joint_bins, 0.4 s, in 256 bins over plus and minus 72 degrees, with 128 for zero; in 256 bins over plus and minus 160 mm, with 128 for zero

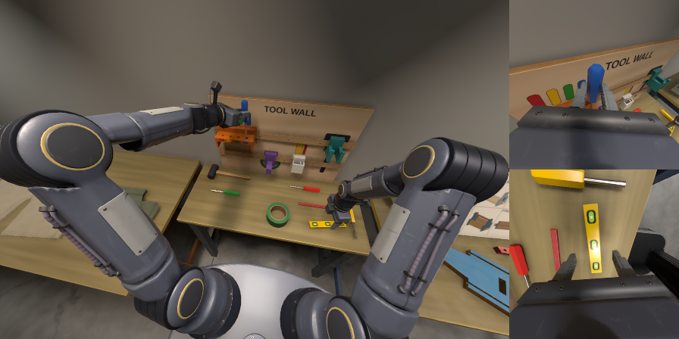R joints -5 41 -20 110 -15 28 82, 430 -262 834, 0 0 -100, -98 -18 0, 68. L joints -6 18 -7 96 72 22 -101, 634 159 1194, 81 -48 -35, -51 -86 0, 25. Torso joints 537. Base. Camera 50 14 1548, 64 11 -76, 17 -99 0

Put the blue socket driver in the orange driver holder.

128 128 128 128 128 128 128 158 130 132 130 126 133 128 122 1 128 128 128 128
